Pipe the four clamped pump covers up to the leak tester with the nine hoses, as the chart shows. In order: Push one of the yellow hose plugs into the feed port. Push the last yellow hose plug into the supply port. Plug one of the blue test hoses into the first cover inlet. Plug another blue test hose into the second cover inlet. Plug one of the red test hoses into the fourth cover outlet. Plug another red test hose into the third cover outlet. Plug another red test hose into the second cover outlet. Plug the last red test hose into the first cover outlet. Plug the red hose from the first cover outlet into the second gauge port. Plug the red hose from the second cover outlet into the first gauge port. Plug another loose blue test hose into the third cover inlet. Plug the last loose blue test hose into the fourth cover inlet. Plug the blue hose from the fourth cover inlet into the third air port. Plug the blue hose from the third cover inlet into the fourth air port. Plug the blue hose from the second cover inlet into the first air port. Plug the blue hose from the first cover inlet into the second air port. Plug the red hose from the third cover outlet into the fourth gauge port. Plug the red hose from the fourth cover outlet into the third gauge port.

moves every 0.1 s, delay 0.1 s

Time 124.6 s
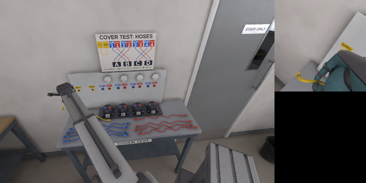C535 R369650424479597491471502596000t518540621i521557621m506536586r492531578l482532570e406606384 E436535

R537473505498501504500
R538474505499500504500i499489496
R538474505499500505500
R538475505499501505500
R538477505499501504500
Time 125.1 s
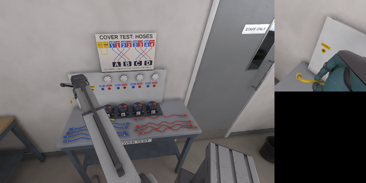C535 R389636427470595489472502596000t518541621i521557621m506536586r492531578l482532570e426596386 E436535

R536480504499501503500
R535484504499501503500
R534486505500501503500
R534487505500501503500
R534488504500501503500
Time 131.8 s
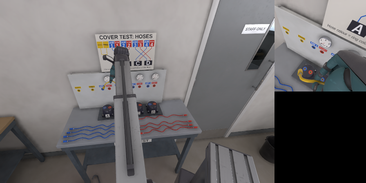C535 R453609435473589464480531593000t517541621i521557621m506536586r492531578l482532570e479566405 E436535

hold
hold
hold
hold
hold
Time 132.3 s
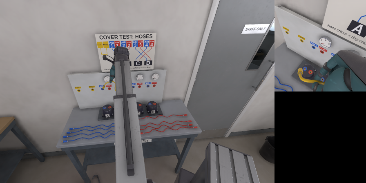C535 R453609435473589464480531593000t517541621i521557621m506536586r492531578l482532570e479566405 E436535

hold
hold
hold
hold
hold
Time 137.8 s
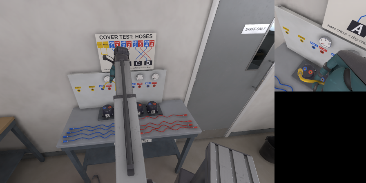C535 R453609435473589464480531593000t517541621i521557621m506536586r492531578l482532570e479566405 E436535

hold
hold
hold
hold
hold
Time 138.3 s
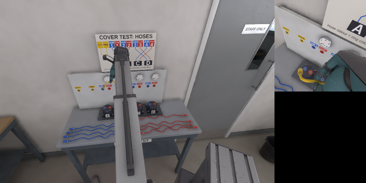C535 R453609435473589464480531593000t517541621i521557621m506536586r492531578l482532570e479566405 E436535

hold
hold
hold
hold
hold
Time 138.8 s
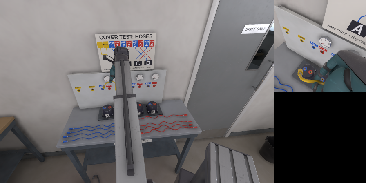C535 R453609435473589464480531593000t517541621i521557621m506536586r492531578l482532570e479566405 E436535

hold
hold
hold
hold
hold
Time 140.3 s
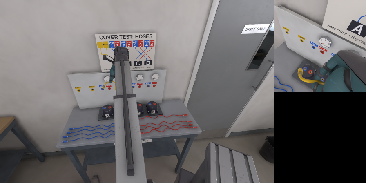C535 R453609435473589464480531593000t517541621i521557621m506536586r492531578l482532570e479566405 E436535

hold
hold
hold
R502503499
R507507498
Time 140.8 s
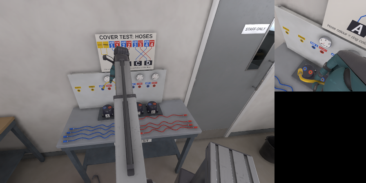C535 R453609435473589464480531593000t517541621i521557621m506536586r492531578l482532570e479566405 E436535

R510509497
R510510497
R508512497501500500500
R505514497502501500500
R498515497503501500500
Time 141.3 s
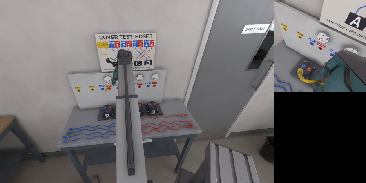C535 R457613434473589464480531593000t517541621i521557621m506536586r492531578l482532570e483571403 E436535

R492515497504501500500
R488515497505502501500
R487514497505502501500
R485513497505501501500
R483513497504500502500
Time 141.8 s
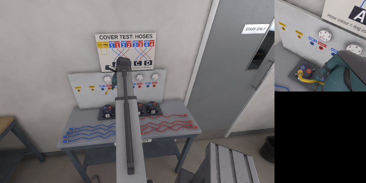C535 R455621432470591472482524595000t517541621i521557621m506536586r492531578l482532570e481579397 E436535

R480516497504500503500
R476518497505500504500
R473518497505499504500
R472518497504499504500
R472519497504499504500
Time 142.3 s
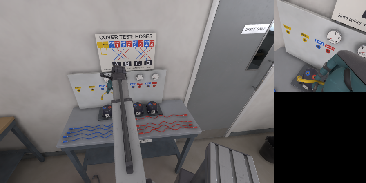C535 R444630431466592479480515597000t517541621i521557621m506536586r492531578l482532570e475589392 E436535

R473520497504500505500
R473521497503500505500
R473523497503500505500
R473525498503500505500
R474526498503501505500
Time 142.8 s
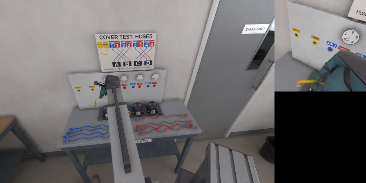C535 R430641429458589484479507597000t517541621i521557621m506536586r492532578l482532570e467601387 E436535

R473527497502501505500
R473527497502501505500
R473527497502501504500
R474526497502501504500
R474526498502501504500
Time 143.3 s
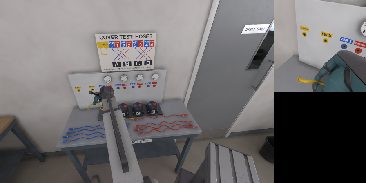C535 R417653428451586488480502598000t517541621i521557621m506536586r492532578l482532570e458615384 E436535

R475526499502501504500
R476525500502501504500
R478524501501501504500
R478524501501501504500
R478524501502502504500
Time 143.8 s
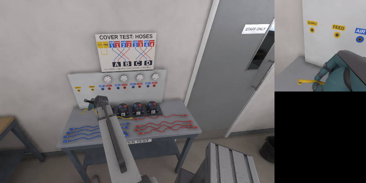C535 R404667428445583492481497598000t517541621i521557621m506536586r492532578l482532570e450629383 E436535

R477524501502502504500
R478524501501502503500
R478524502501502503500
R478524502502502503500
R479524502502502503500
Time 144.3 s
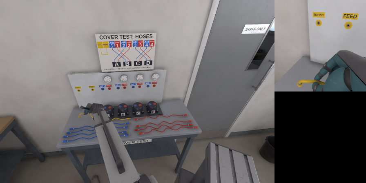C535 R393680428439579495484494599000t517541621i521557621m506536586r492532578l482532570e441642382 E436535

R481524502501502503500
R485522504500502503500
R488520506500502502500
R490520507500502502500
R491520507
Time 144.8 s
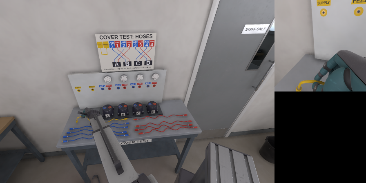C535 R383693430434575499489492599000t517541621i521557621m506536586r492532578l482532570e434654383 E436535

R494518505500501501500
R497515504
R500513503
R502512502
R504511502
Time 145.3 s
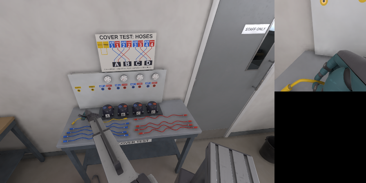C535 R380701433433574500490491599000t517541621i521557621m506536586r492532578l482532570e432662386 E436535

R504510502
R502506501
hold
hold
R498493502502501499500
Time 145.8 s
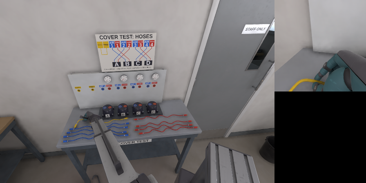C535 R381705433433574500491491599000t517541621i521557621m506536586r492532578l482532570e433665386 E436535

R498486504504501499500
R497482506505501499500
R497481507506502499500
R497481507506502498500
R497482508506502498500
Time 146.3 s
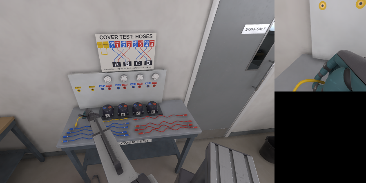C535 R381699436434575507492485599000t517541621i521557621m506536586r492532578l482532570e431661386 E436535

R496484511506502499500
R496486513505501499500
R497487514505501499500
R497487514505502499500
R497487513505502499500
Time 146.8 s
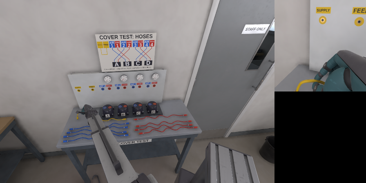C535 R379690442437576516494475597000t517541621i521557621m506536586r492532578l482532570e429656388 E436535

R497489511505501499500
R498494507503501500500
hold
R499500500
hold
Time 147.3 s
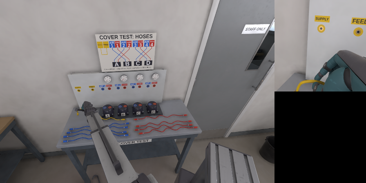C535 R378686447438575522496469595000t517541621i521557621m506536586r492532578l482532570e427654390 E436535

hold
hold
hold
hold
hold
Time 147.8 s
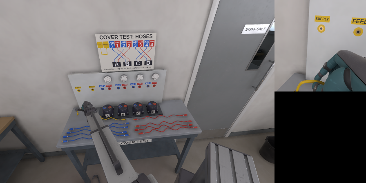C535 R378686447438575522496469595000t517541621i521557621m506536586r492532578l482532570e427654390 E436535

R500506498498500500500
R500512496497500500500
R502515495496501500500
R503514493496501501500
R504512491495501501500
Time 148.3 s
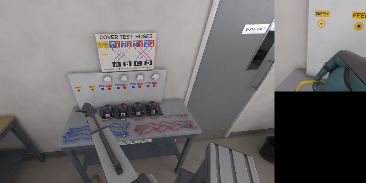C535 R379689445438576520497472596000t517541621i521557621m506536586r492532578l482532570e427656389 E436535

R505511489495500501500
R506511488496500500500
R506511487496501500500
R506511488495501500500
R505511489495501500500
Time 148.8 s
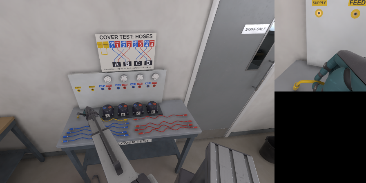C535 R382696440437576515498479598000t517541621i521557621m506536586r492532578l482532570e430659385 E436535

R505511490496501501500
R505512491496501501500
R505512491496501500500
R505511491496500500500
R505511491496500500500
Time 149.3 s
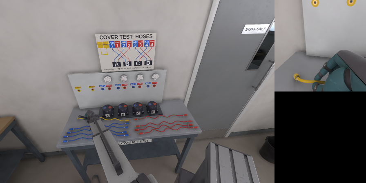C535 R385702434436576510501488599000t518541621i521557621m506536586r492532578l482532570e432662381 E436535

R504510492496501500500
R502507495
R500503499499500500500
hold
hold
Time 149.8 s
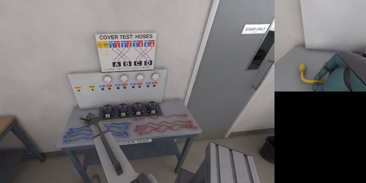C535 R387706430436576506501493600000t518541621i521557621m506536586r492532578l482532570e434664380 E436535

R500500500
hold
R500500500
R501500500
hold
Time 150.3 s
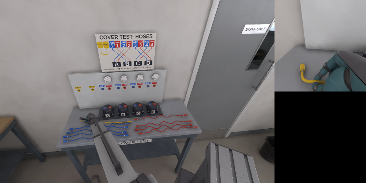C535 R387706430436576506501493600000t518541621i521557621m506536586r492532578l482532570e434664380 E436535

hold
hold
Rt497486501i494512502
R499499500t497483501i493514502
Rt497483500i492515501
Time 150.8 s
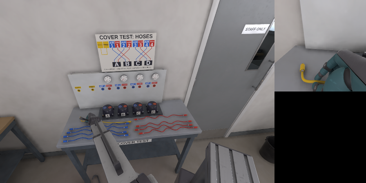C535 R387706430436576506501493600000t517539621i520557621m506536586r492531578l482532570e434664380 E436535

R499499500501500501500t499494500i497504500
R500497500501501502500t500501500i500498500
R500495500502501503500t501504500
R500491500505502506500
R500488499507504507500
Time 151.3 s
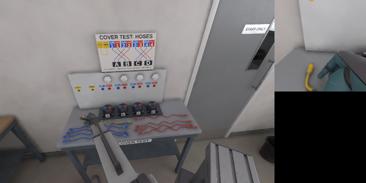C535 R387704430434575508502491600011t515527622i515568623m506536586r492532578l482532570e435664379 E436535

R500491499505503505500t500501500
hold
hold
hold
hold
hold
